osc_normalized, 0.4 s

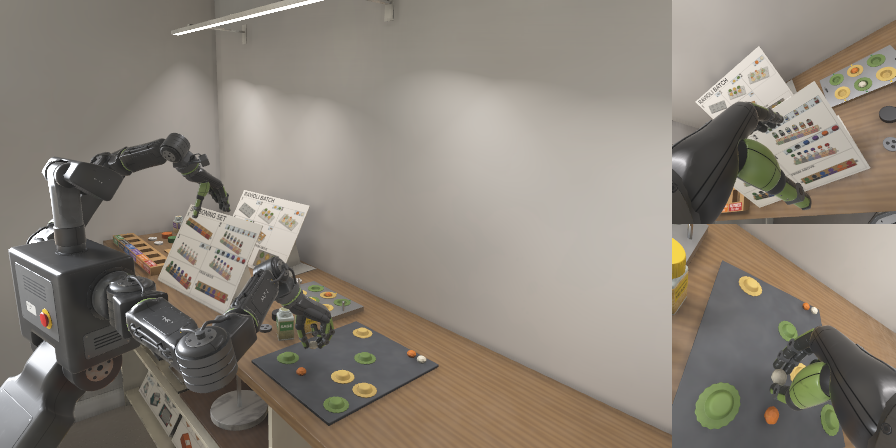R 355 -474 71, 0 -1 -100, 82 -57 1, 17, tips 15 30 125, 24 62 125, 6 63 126, -10 41 63, -21 40 57. L 425 -12 318, 0 0 -100, -100 0 0, 96, tips 15 12 123, 21 -106 124, 4 -106 125, -13 -107 122, -28 -104 102. Base. Camera -457 -1135 645, 78 58 -25, 60 -80 3

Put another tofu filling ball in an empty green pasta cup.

[0.545, 0.164, 0.060, 0.003, -0.002, 0.019, 0.94, 0.000, 0.000, 0.000, 0.000, 0.000, 0.000, 0.000, 0.000, 0.000, 0.000, 0.000, 0.000, 0.000, 0.000, 0.000, 0.009, -0.001, -0.003, 0.000, 0.000, 0.000, -1.00, 0.000, 0.000, 0.000, 0.000, 0.000, 0.000, 0.000, 0.000, 0.000, 0.000, 0.000, 0.000, 0.000, 0.000, 0.000, 0.000, 0.000, 0.000]
